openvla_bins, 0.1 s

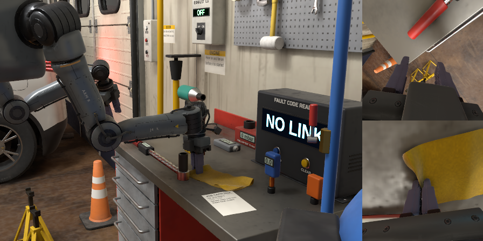R 58 174 1400, 5 99 16, 63 10 -77, 7. L -288 -30 1704, 17 83 53, -41 55 -73, 50. Base. Camera 493, 0 -98 -22

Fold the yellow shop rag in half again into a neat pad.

129 118 129 128 130 128 0 128 128 128 128 128 128 137 128 128 128
